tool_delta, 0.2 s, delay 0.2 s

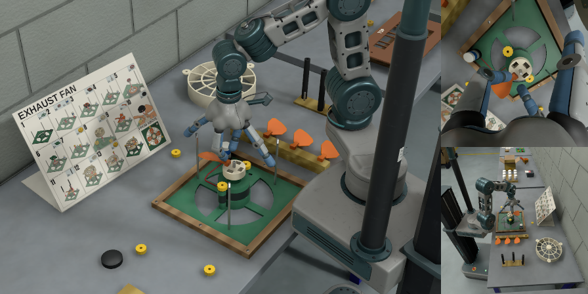R 15 1073 1326, 0 100 0, -50 -1 -87, 22, tips 0 -20 157, 117 0 145, 0 20 157, -117 0 144. Base. Camera 2024, 0 63 78, 100 0 0

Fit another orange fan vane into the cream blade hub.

R498451485500500541504t500499500i507500494m500501500r494500495 B500500500
